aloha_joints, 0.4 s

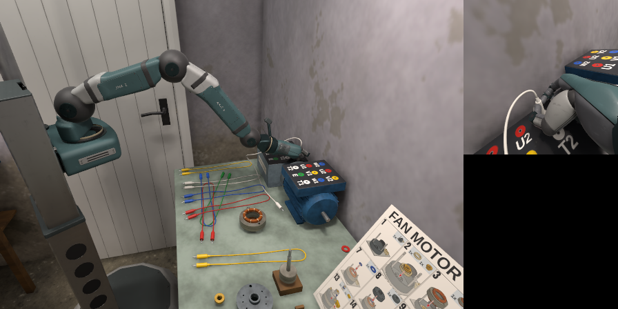R joints 36 66 77 -27 69, 710 -420 124, 83 10 -54, 10 -99 -2, 0, tips 23 37 106, 18 58 107, 7 45 63. Torso joints 754. Base. Camera -113 -967 657, 56 67 -49, 75 -66 -3
[0.621, 1.159, 1.352, -0.477, 1.213, 0.00, 0.023, 0.037, 0.106, 0.018, 0.058, 0.107, 0.007, 0.045, 0.063, 0.754, 0.000, 0.000, 0.000]

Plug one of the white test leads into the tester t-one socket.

[0.620, 1.182, 1.334, -0.465, 1.219, 0.00, 0.021, 0.058, 0.092, 0.023, 0.038, 0.093, 0.007, 0.045, 0.063, 0.754, 0.000, 0.000, 0.000]
